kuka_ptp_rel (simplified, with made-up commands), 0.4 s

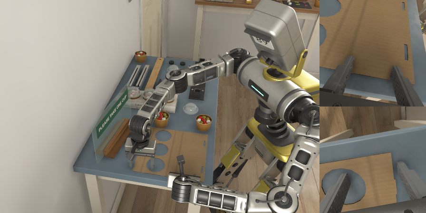R joints 81 4 -87 47 -97 87 -18, 562 -41 13, -2 0 -100, 87 -49 -2, 74. L joints 60 34 -69 75 -61 84 -90, 427 75 17, -43 -67 -60, -84 54 0, 58. Torso joints 373. Base. Camera 807 725 909, -30 -74 -60, -93 37 2

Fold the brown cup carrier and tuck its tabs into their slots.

R: PTP_REL {A1 -0.07, A2 0.97, A3 0.03, A4 2.76, A5 -0.02, A6 0.01, A7 1.81}
L: PTP_REL {A1 -0.01, A2 0.11, A3 0.02, A4 0.20, A5 0.00, A6 -0.04, A7 0.07}
